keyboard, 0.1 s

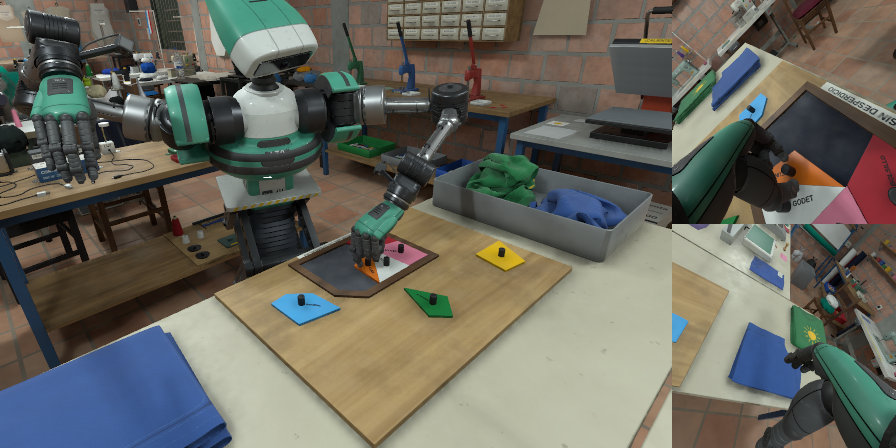R -406 197 650, 0 100 0, 38 0 -92, 96, tips 15 -12 123, 21 106 124, 4 106 125, -13 107 122, -28 104 102. L 55 477 784, -3 100 0, 86 2 51, 14, tips 15 -26 124, 15 -68 126, 7 -44 68, -10 -41 60, -22 -40 54. Camera 511, -1 44 90, 100 3 0

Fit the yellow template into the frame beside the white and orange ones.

L> r3 x1 middle 1 -1 2
